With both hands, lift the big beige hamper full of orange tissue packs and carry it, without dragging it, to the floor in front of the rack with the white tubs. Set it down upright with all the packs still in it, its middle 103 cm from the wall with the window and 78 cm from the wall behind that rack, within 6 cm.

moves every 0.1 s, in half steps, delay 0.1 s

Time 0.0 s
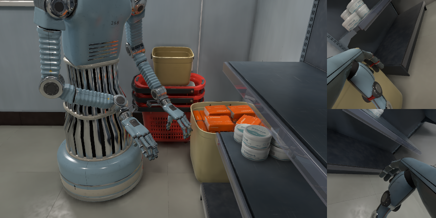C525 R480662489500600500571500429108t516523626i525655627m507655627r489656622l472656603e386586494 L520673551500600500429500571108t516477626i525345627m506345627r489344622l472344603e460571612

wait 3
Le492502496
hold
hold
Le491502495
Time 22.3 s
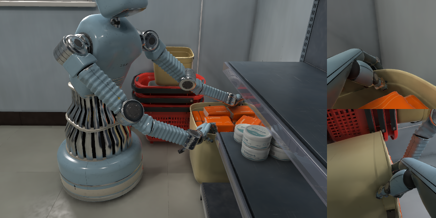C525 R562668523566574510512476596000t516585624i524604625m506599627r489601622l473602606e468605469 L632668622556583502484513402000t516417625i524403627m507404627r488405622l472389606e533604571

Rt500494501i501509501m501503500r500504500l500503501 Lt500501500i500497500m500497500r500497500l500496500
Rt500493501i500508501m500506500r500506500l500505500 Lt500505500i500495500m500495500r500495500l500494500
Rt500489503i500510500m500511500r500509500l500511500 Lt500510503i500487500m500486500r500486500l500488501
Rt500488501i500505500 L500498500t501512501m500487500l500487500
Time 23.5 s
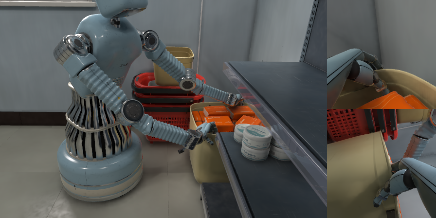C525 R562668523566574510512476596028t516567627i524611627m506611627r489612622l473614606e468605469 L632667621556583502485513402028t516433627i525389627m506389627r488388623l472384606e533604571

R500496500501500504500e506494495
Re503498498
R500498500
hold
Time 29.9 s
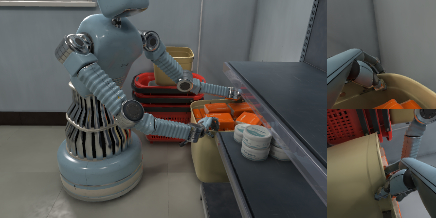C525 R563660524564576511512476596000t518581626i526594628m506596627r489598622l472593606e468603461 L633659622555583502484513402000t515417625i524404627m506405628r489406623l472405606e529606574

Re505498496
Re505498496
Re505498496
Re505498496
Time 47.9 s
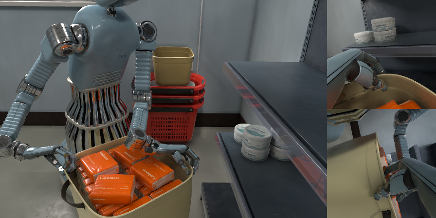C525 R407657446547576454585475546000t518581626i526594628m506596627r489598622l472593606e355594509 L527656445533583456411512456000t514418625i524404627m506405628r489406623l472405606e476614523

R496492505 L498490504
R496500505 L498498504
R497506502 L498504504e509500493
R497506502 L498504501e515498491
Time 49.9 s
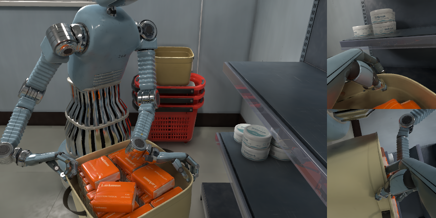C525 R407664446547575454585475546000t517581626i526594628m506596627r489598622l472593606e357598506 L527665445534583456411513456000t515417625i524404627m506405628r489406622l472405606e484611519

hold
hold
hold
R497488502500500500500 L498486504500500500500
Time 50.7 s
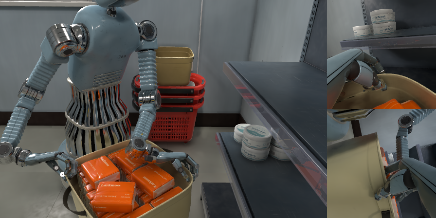C525 R407664446547575454585475546000t517581626i526594628m506596627r489598622l472593606e357598506 L527665445534583456411513456000t515417625i524404627m506405628r489406622l472405606e485612520

R496486505 L498484504
hold
R497486502
hold
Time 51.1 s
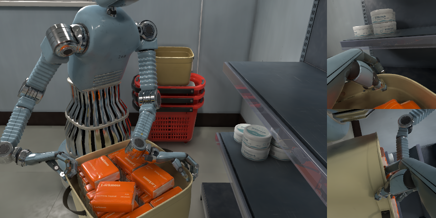C525 R407664446547575454585475546000t518581626i526594628m506596627r489598622l472593606e357597507 L527665445534583456411513456000t515417625i524404627m506405628r489406622l472405606e485612520

R496486505 L498484504
R496486505
R496486505500500500500
hold
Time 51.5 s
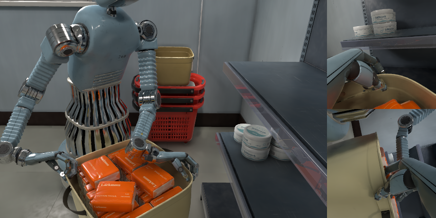C525 R407664446547575454585475546000t518581626i526594628m506596627r489598622l472593606e357597506 L527664446534583456411513456000t515417625i524404627m506405628r489406622l472405606e485612520

hold
R500498500t500510496i498494498m500497499r500499500 L500496500t502491496i499505498m500504498r500501500
Rt500499500i500499500m500499500r500500501 Lt501500500i500501500m500501500r500501500
Rt500498501i500502500m500502500r500502500l500502500 Lt500502500i500498500m500498500r500498500l500498500
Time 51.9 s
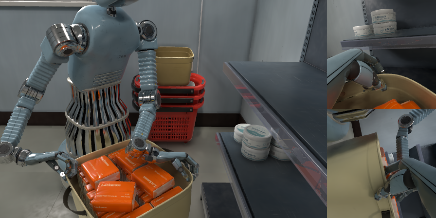C525 R407664446547575454585475546000t518580626i526594628m506597627r489598622l472593606e357598506 L528665445535582455411514456000t515418625i524404628m506404628r489406623l472405606e485612520

Rt500498501i500504500m500504500r500504500l500505500 L497496502t500503500i500496500m500496500r500495500l500496500
R497500502t500494501i500511499m500509500r500510499l500512500 L497500502501500502500t500508501i500489499m500488499r500488500l499485500
Rt499486501i499521499m500516500r500515500l500518501 L498504504t501517502i501482499m500485499r500482500l500480500
Rt499486499i499516499r500513500 Li500486499m500486499r500484500
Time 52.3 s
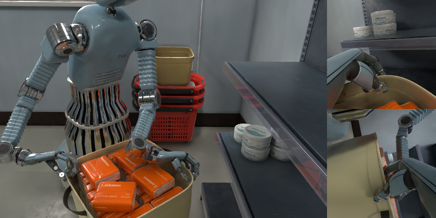C525 R407664446547575454585475546014t518574628i526603628m506604628r489606622l472602607e357597506 L527664445535582455411513456013t515425626i524395627m506395628r489396623l471395607e485612520

Rr500507500l500513499 Li500493500l501490499
Rt499498499i499501500m500503500 Lt501503500i500499500m501497500r500497500
Ll501498500
Rt500501498 L500498500
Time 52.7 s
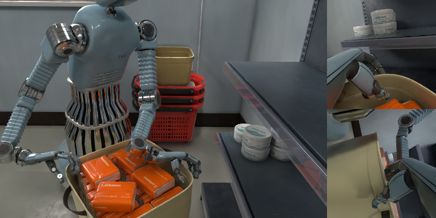C525 R407664446547575454585475546036t516563629i525616627m506615628r489616622l472617606e357597506 L527664446534583456411513456037t515438629i525384627m506385627r489384623l472381606e485612520

Rt500501499
hold
hold
R500498500t500497500i500503500m500503500r500503500l500503500 L500496500t500503500i500497500m500497500r500497500l500497500
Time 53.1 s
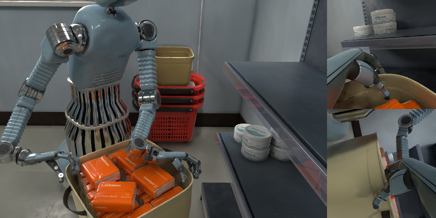C525 R407664446547575454585475546036t516563627i525616627m506615628r489616622l472618606e357597506 L527664446534583456411513456036t516437627i525384627m507385627r489384623l473381606e485612520

L500494497e515498496
R498480501498500501500 L500474497e523498500
R498450501 L502442499e514504512
R499426498t500498500i500501500m500502500r500502500l500502500 L500418503t500503500i500498500m500498500r500498500l500498500
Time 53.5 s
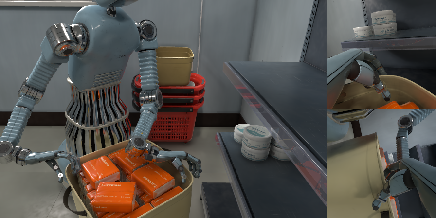C525 R407661446546575454585476546041t516560627i525618627m506618628r489619622l472621606e355595509 L527660445534583456411513456041t516440627i525382627m507382627r489381623l473378606e488612521

R498420497 L501412507
R494420489t500496500i500504500m500504500r500504500l500504500 L499414518t500505500i500496500m500496500r500496500l500496500
R488424479 L498418537
R483430465t500495500i500505500m500505500r500505500l500505500 L496426551t500505500i500496500m500495500r500495500l500495500
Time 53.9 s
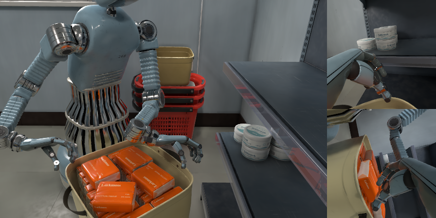C525 R406646445546576454586476546045t516558627i525620627m506620628r489621622l472624606e352590512 L527644447534583456411513456046t516442627i525379627m507380627r489379623l472376606e490613524

R477436454r500503500l500503500 L495436562e495516549
R475444451t500495500i500504500m500504500r500504500l500504500 L495444565t500505500i500496500m500496500r500496500l500497500e469520555
R474454454l500502500 L495454562e453518554
R479466463t500496500i500502500l500502500 L496468551l500498500e456512542
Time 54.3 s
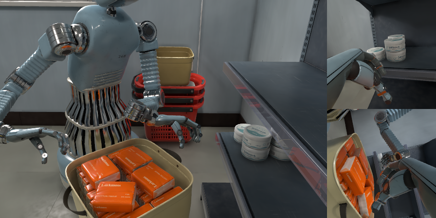C525 R400631435547576454585476546056t516554628i525626627m506626628r489627622l473630606e345585504 L526628462533583455411512456057t516447628i525374627m507374627r489373623l472371607e486618538

R489478476 L497480535e468508527
R495490486 L499490521e481504515
R498496494500502500500
hold
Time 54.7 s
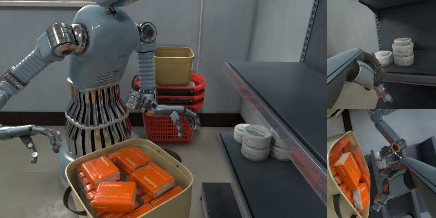C525 R398627430547575454585475546060t516551628i525627627m506627628r489628622l473631606e343584501 L525624468534583456411513456059t516448628i525373627m507373627r489372623l472369607e481619542

hold
L500498500
hold
hold
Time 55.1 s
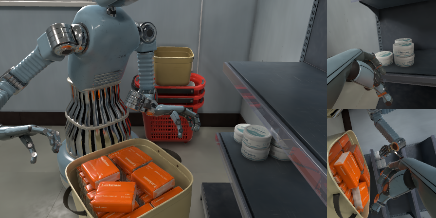C525 R398627430546576454586475546060t516551628i525627627m506627628r489628622l473631606e344584501 L525624468534583456411513456059t516448628i525373627m507373627r489372623l472369607e481619542

hold
hold
hold
hold
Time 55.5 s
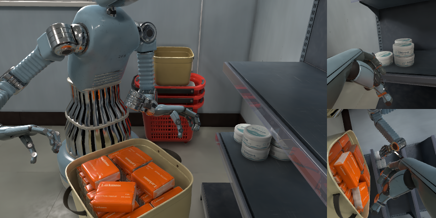C525 R398627430546576454586476546060t516551628i525627627m506627628r489628622l473631606e344584501 L525624468534583456411513456059t516448628i525373627m507373627r489372623l472369607e481619542

done
